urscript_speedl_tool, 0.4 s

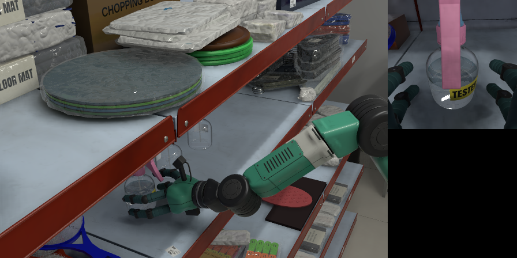R -134 620 924, -84 26 48, 50 0 87, 101, tips 18 -60 147, 18 57 147, -18 57 147, -18 -57 147. Camera 666, -2 44 90, 100 3 0

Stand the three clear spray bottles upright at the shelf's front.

speedl(in_tool([0.002, -0.001, 0.026, 0.02, 0.00, 0.00]), a=5)
rq_move(74)
set_thumb([0.000, 0.012, 0.000])
set_index([0.000, -0.012, 0.000])
set_middle([0.000, -0.012, 0.000])
set_ring([0.000, 0.012, 0.000])
